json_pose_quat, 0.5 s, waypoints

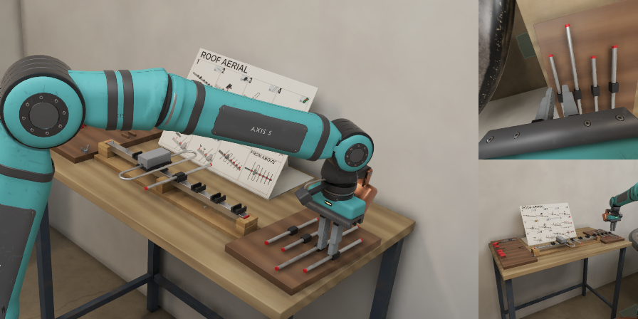R 754 105 60, -1 0 -100, -56 83 1, 16. Camera 336 -895 731, 19 89 -42, 98 -18 8
{"arm": {"position": [0.754, 0.105, 0.060], "rotation": [0.003, 0.292, -0.956, -0.002], "gripper": 0.016}}

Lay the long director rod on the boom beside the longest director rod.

{"arm": {"position": [0.755, 0.105, 0.033], "rotation": [-0.002, 0.288, -0.958, -0.001]}}
